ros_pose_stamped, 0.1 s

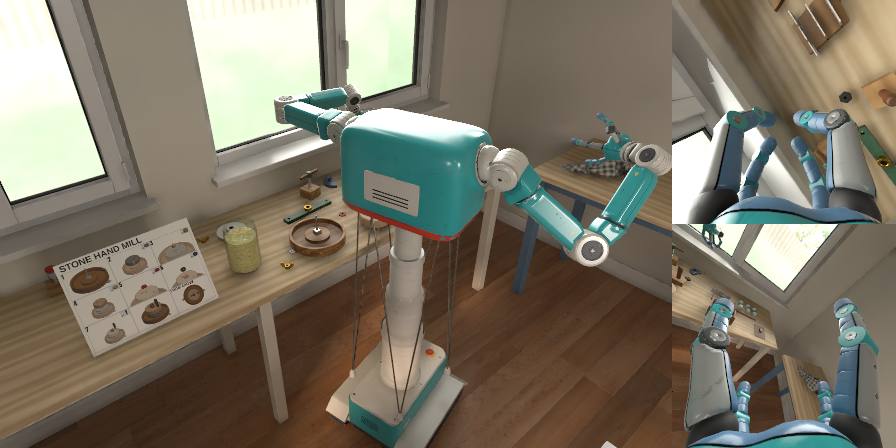R 369 -430 502, 59 80 -11, 80 -60 -7, 126, tips 0 -73 123, 72 0 123, 0 72 123, -72 0 123. L 427 528 308, 41 22 -88, -11 -95 -29, 31, tips 0 23 121, 21 0 121, 0 -21 121, -21 0 121. Base. Camera -1174 -629 1103, 65 52 -55, 61 -79 -4
right_pose: {position: {x: 0.3688, y: -0.4298, z: 0.5017}, orientation: {x: -0.678, y: -0.312, z: -0.583, w: 0.322}}
right_gripper: {position: 0.1261}
right_thumb: {thumb_x: 0.0000, thumb_y: -0.0726, thumb_z: 0.1232}
right_index: {index_x: 0.0724, index_y: 0.0000, index_z: 0.1233}
right_middle: {middle_x: 0.0000, middle_y: 0.0724, middle_z: 0.1233}
right_ring: {ring_x: -0.0724, ring_y: 0.0000, ring_z: 0.1233}
left_pose: {position: {x: 0.4272, y: 0.5281, z: 0.3082}, orientation: {x: -0.967, y: 0.084, z: -0.201, w: 0.133}}
left_gripper: {position: 0.0308}
left_thumb: {thumb_x: 0.0000, thumb_y: 0.0232, thumb_z: 0.1214}
left_index: {index_x: 0.0210, index_y: 0.0000, index_z: 0.1206}
left_middle: {middle_x: 0.0000, middle_y: -0.0209, middle_z: 0.1205}
left_ring: {ring_x: -0.0210, ring_y: 0.0000, ring_z: 0.1205}
base: {forward: 0.0000, left: 0.0000, turn_left: 0.000}

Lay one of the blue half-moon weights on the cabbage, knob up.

right_pose: {position: {x: 0.3679, y: -0.4297, z: 0.5020}, orientation: {x: -0.678, y: -0.312, z: -0.583, w: 0.322}}
right_thumb: {thumb_x: 0.0000, thumb_y: -0.0725, thumb_z: 0.1232}
left_pose: {position: {x: 0.4196, y: 0.5658, z: 0.2540}, orientation: {x: -0.970, y: 0.032, z: -0.196, w: 0.139}}
left_gripper: {position: 0.0368}
left_thumb: {thumb_x: 0.0000, thumb_y: 0.0262, thumb_z: 0.1234}
left_index: {index_x: 0.0270, index_y: 0.0000, index_z: 0.1236}
left_middle: {middle_x: 0.0000, middle_y: -0.0269, middle_z: 0.1235}
left_ring: {ring_x: -0.0269, ring_y: 0.0000, ring_z: 0.1235}
base: {forward: -0.0002, left: 0.0000, turn_left: 0.000}
